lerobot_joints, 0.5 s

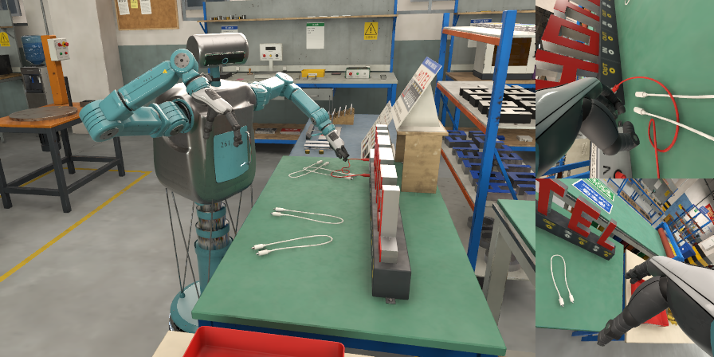R joints 144 79 -97 120 93 -91 41, 416 -355 371, 0 0 -100, 100 0 0, 96, tips 15 -12 123, 21 106 124, 4 106 125. L joints 82 107 -103 124 52 -23 -6, 381 478 68, 26 36 -89, -81 59 0, 11, tips 17 -29 106, 18 -65 108, 6 -44 74. Torso joints 285. Base. Camera 1198 -1206 675, -56 75 -35, 81 59 -3
{"right_j1.pos": 144.3, "right_j2.pos": 79.1, "right_j3.pos": -96.6, "right_j4.pos": 120.3, "right_j5.pos": 92.6, "right_j6.pos": -91.1, "right_j7.pos": 41.1, "right_grip.pos": 100, "right_thumb_x.pos": 15.0, "right_thumb_y.pos": -12.0, "right_thumb_z.pos": 123.1, "right_index_x.pos": 21.2, "right_index_y.pos": 105.6, "right_index_z.pos": 124.3, "right_middle_x.pos": 4.0, "right_middle_y.pos": 106.3, "right_middle_z.pos": 125.3, "left_j1.pos": 82.1, "left_j2.pos": 107.2, "left_j3.pos": -102.6, "left_j4.pos": 124.3, "left_j5.pos": 51.6, "left_j6.pos": -22.8, "left_j7.pos": -5.6, "left_grip.pos": 11, "left_thumb_x.pos": 17.4, "left_thumb_y.pos": -28.8, "left_thumb_z.pos": 105.8, "left_index_x.pos": 17.5, "left_index_y.pos": -65.5, "left_index_z.pos": 108.2, "left_middle_x.pos": 6.4, "left_middle_y.pos": -43.8, "left_middle_z.pos": 74.0, "t1.pos": 285.4, "forward.pos": 0.0, "left.pos": 0.0, "turn_left.pos": 0.0}

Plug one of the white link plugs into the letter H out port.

{"right_j1.pos": 144.2, "right_j2.pos": 79.1, "right_j3.pos": -96.7, "right_j4.pos": 120.3, "right_j5.pos": 92.6, "right_j6.pos": -91.0, "right_j7.pos": 41.1, "right_grip.pos": 100, "right_thumb_x.pos": 15.0, "right_thumb_y.pos": -12.0, "right_thumb_z.pos": 123.1, "right_index_x.pos": 21.2, "right_index_y.pos": 105.6, "right_index_z.pos": 124.3, "right_middle_x.pos": 4.0, "right_middle_y.pos": 106.3, "right_middle_z.pos": 125.3, "left_j1.pos": 95.2, "left_j2.pos": 125.4, "left_j3.pos": -118.5, "left_j4.pos": 133.1, "left_j5.pos": 25.4, "left_j6.pos": -32.3, "left_j7.pos": 17.2, "left_grip.pos": 12, "left_thumb_x.pos": 18.0, "left_thumb_y.pos": -29.3, "left_thumb_z.pos": 105.8, "left_index_x.pos": 17.5, "left_index_y.pos": -65.3, "left_index_z.pos": 108.2, "left_middle_x.pos": 6.4, "left_middle_y.pos": -43.9, "left_middle_z.pos": 74.1, "t1.pos": 285.9, "forward.pos": 0.0, "left.pos": 0.0, "turn_left.pos": 0.0}
